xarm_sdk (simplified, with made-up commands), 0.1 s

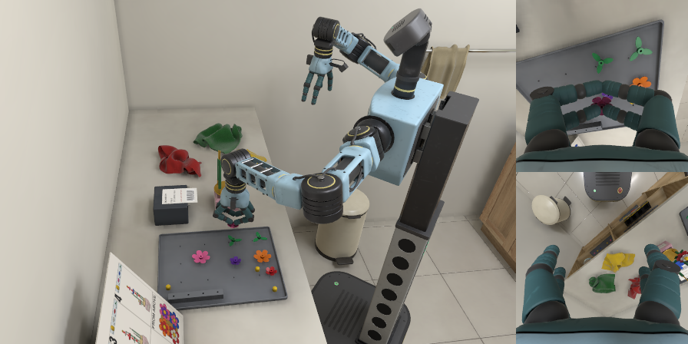R 344 -51 1189, 0 0 -100, 0 100 0, 112, tips 19 -66 131, 19 66 131, -19 66 131, -19 -66 131. L 356 433 941, 1 0 -100, -90 -44 -1, 0, tips 19 6 108, 19 -6 108, -19 -9 108, -19 9 108. Base. Camera -180 1256 1855, 40 -70 -59, -85 -53 6
right.set_servo_cartesian([344.5, -50.8, 1189.2, -179.8, -0.1, 180.0])
right.set_gripper_position(850)
right.move_thumb(18.6, -65.8, 131.2)
right.move_index(18.6, 65.7, 131.2)
right.move_middle(-18.6, 65.7, 131.2)
right.move_ring(-18.6, -65.7, 131.2)
left.set_servo_cartesian([355.8, 432.9, 940.7, -179.6, 0.1, -63.9])
left.set_gripper_position(0)
left.move_thumb(18.6, 5.9, 107.8)
left.move_index(18.6, -5.8, 107.7)
left.move_middle(-18.6, -9.0, 108.0)
left.move_ring(-18.6, 8.6, 108.1)
base.move(0.0, 0.0, 0.0)

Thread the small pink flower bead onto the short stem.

right.set_servo_cartesian([344.4, -50.7, 1189.2, -179.9, 0.0, 180.0])
left.set_servo_cartesian([370.8, 375.3, 969.9, -180.0, -0.3, -72.4])
left.set_gripper_position(2)
left.move_thumb(18.5, 3.4, 106.0)
left.move_index(18.6, -1.2, 104.1)
left.move_middle(-18.6, -3.1, 104.0)
left.move_ring(-18.6, 2.6, 104.0)
